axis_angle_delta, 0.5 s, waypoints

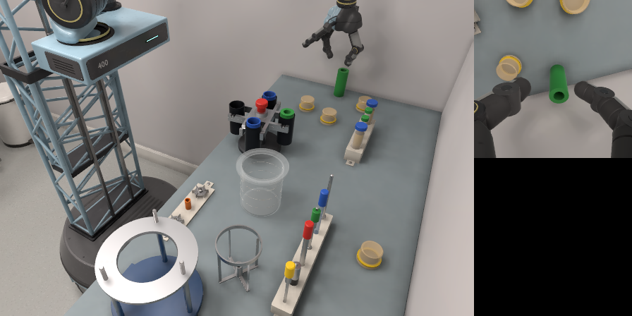R 665 526 190, 2 10 -99, -95 30 1, 52, tips 0 -39 176, 30 125 157, 0 36 178, -30 125 156. Base. Camera 977 -676 746, -39 65 -65, 86 51 0

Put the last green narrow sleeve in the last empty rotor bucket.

position: 0.6 6.9 -3.5; rotation: 0.08 -0.01 1.00 20.6; gripper: 5.2; thumb: 0.0 0.0 0.0; index: 0.0 0.0 0.0; middle: 0.0 0.0 0.0; ring: 0.0 0.0 0.0
base: 0.0 0.0 0.0
